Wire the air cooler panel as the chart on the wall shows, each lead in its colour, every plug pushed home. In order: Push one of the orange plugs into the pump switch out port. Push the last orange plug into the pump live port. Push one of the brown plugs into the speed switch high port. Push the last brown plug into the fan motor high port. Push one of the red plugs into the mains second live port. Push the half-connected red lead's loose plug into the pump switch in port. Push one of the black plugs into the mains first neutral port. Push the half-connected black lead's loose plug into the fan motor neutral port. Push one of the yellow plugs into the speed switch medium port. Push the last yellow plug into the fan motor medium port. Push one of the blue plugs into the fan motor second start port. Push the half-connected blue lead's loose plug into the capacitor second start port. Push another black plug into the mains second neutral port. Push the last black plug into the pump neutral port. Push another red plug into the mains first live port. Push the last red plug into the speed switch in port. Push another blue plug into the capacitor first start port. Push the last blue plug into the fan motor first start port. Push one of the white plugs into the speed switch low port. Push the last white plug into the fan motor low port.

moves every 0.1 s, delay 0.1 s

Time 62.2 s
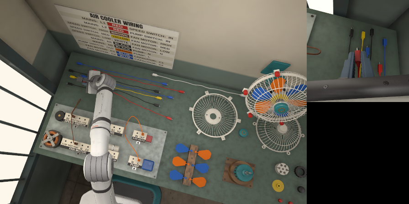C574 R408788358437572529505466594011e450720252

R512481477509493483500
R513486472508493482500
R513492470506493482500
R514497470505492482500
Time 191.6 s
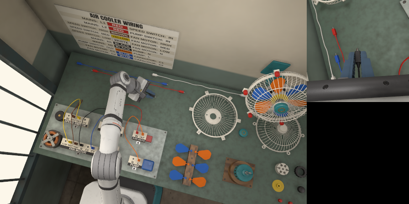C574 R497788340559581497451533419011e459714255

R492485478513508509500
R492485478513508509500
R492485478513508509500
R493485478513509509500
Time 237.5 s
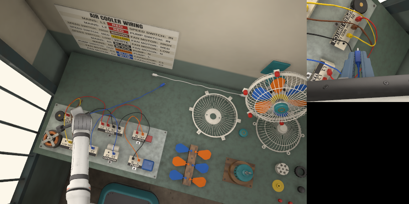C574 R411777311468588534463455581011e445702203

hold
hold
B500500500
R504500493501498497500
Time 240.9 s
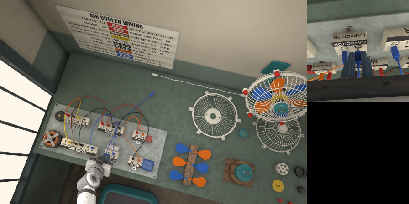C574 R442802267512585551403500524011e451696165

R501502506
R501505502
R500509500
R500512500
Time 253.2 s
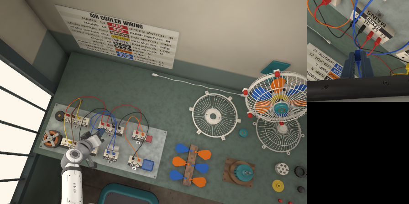C574 R437779293530574561417551478011e446697179

R473501474504510517500
R473500474503510517500
R473500474502510517500
R472500474502511517500
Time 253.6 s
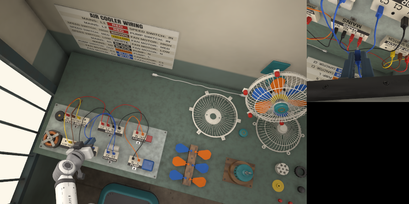C574 R427779283521577561405531493011e449696171

R473503473501511517500
R475511477499511516500
R480520481496512514500
R487528490494513511500
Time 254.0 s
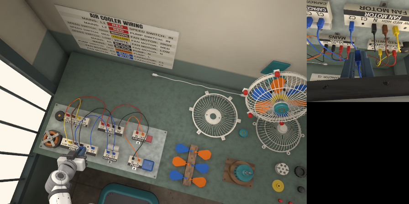C574 R417782272512580558401509509011e452696165

R494531496494513508500
R499530499497508505500
R500526500499503502500
R501515500
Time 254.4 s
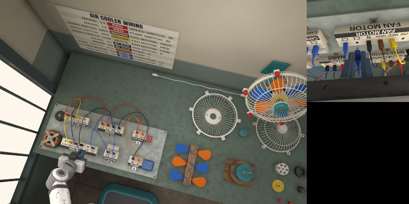C574 R414793270513585551403500523011e448696172

hold
R500500500
hold
hold
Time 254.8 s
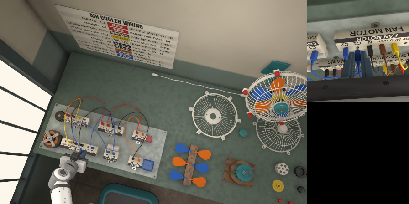C574 R414797270512585551403500523011e447696174

R501504501
R501511503
R502512505
R502509508
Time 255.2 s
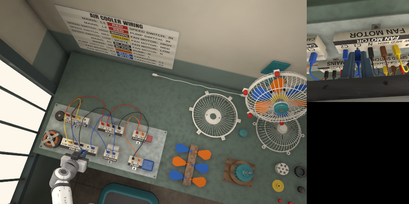C574 R414800271512585551403500523011e446696175

R503504510
R503502512
R503501510
R502501506
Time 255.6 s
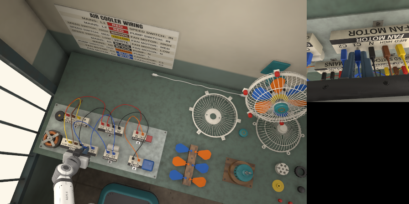C574 R416801275512585551403500523011e444697179

R501504503
R500508501
R500512500
R500514500
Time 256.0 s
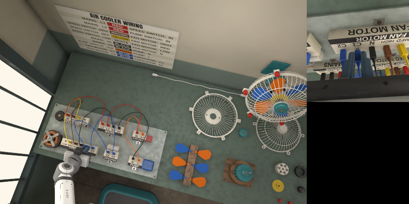C574 R416803276512585552403500523011e443697181

R500514500
hold
R500511500
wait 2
R500507500
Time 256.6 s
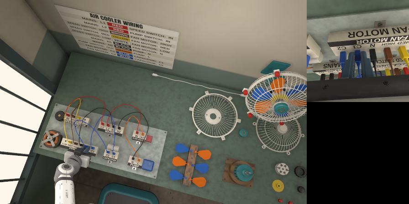C574 R416804276513584553403500523011e443697182

R500502500
R500500499
R500498499
hold
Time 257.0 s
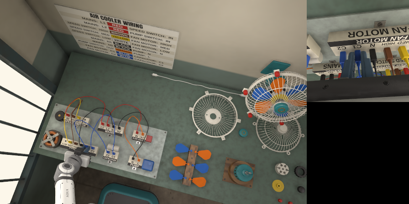C574 R416804277512585552403500523011e443697181

hold
R500498499500500500510
R500498499500500500507
hold
hold
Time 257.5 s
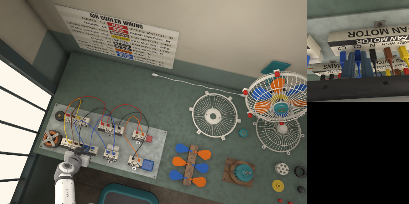C574 R416804277512585551403500523013e443697181

R499496498500500500509
R497484491
R496469485501501501500
R496460485502505506500
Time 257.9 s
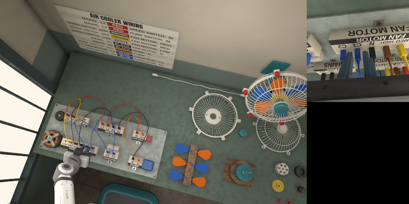C574 R415801275512585551403500523023e444697179

R498458490503509511500
R500459496504512514500
R505464502503513514500
R514478512500515512500
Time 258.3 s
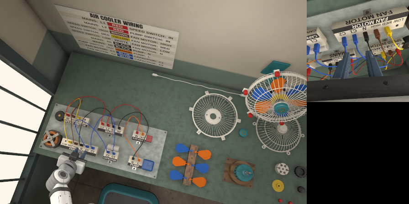C574 R414784271507584554407486533030e451696166

R521492519497517510500
R525499523496518509500
R525500522497518509500
R526499522497517509500
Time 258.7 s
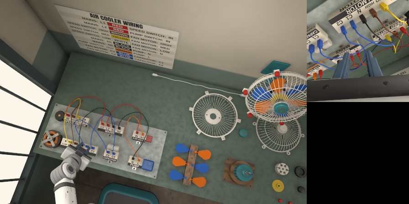C574 R421779277506586550420474554030e451696167

R526499523497517509500
R527499523497517510500
R527499523498517510500
R527499523498517510500
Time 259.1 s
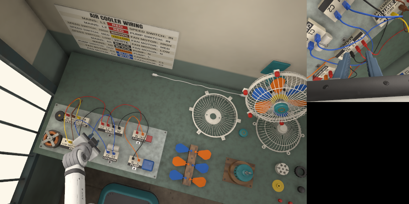C574 R432779286505589545439468573030e449696175

R527499524498517511500
R528499525498517511500
R529499524499517512500
R529500525499516512500
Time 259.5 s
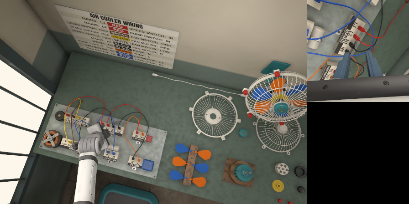C574 R443778296502591541464463586030e449697184

R529499525500516512500
R530499526500515512500
R526499522500513511500
R516500514500508507500
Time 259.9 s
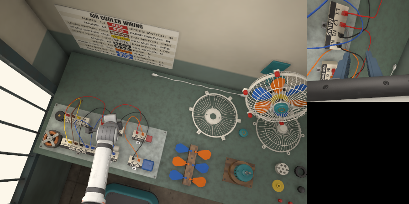C574 R454778307495592540491460591030e452699194

hold
hold
R500499499
B502500500
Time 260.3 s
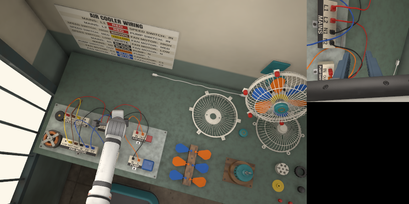C574 R458778310492591540500460592030e453700198

B509500500
B520500500
B531500500
B536500500
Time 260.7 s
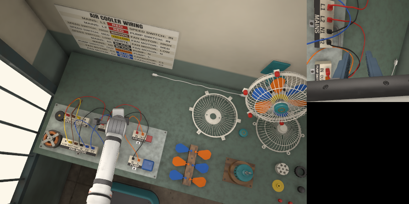C574 R459777312492591540500460592030e454700201

B535500500
B528500500
B516500500
hold
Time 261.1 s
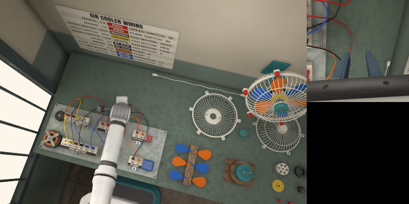C574 R462778327492591540500460592030e457700214

hold
hold
hold
hold
